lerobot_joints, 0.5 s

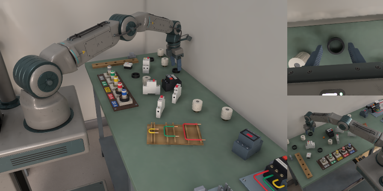R joints -29 73 -3 35 -1 63 28, 734 339 835, 17 1 -98, 1 -100 -1, 62. Torso joints 501. Base. Camera 136 -729 1378, 30 80 -52, 94 -35 0
{"j1.pos": -28.9, "j2.pos": 73.0, "j3.pos": -3.4, "j4.pos": 34.8, "j5.pos": -1.1, "j6.pos": 63.0, "j7.pos": 28.0, "grip.pos": 56, "t1.pos": 500.8, "forward.pos": 0.0, "left.pos": 0.0, "turn_left.pos": 0.0}

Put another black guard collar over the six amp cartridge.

{"j1.pos": -28.7, "j2.pos": 73.9, "j3.pos": -3.4, "j4.pos": 35.6, "j5.pos": -1.1, "j6.pos": 61.3, "j7.pos": 27.9, "grip.pos": 56, "t1.pos": 500.8, "forward.pos": 0.0, "left.pos": 0.0, "turn_left.pos": 0.0}
